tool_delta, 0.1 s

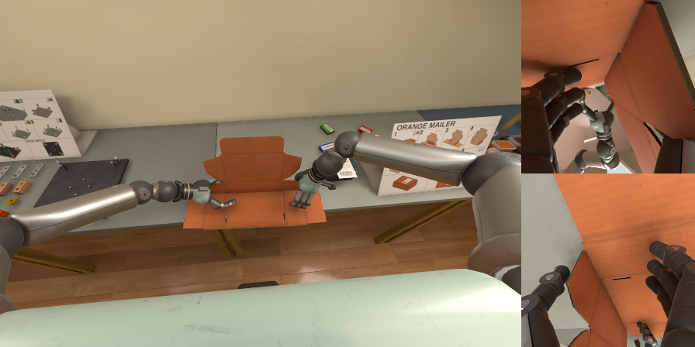R 150 673 388, -26 96 11, -13 8 -99, 91, tips 0 -55 145, 23 54 147, 0 54 147, -23 54 147. L -126 666 383, 85 47 25, -9 -33 94, 60, tips 0 39 145, 23 -38 146, 0 -38 147, -23 -38 147. Base. Head -5 54. Camera 712, 0 81 58, 100 0 0

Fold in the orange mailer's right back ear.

R513526497484496464501t500500500i500500500m500500500r500500500 L512491506499502501499t500498499i500480500m500501500r500501500 B500500500
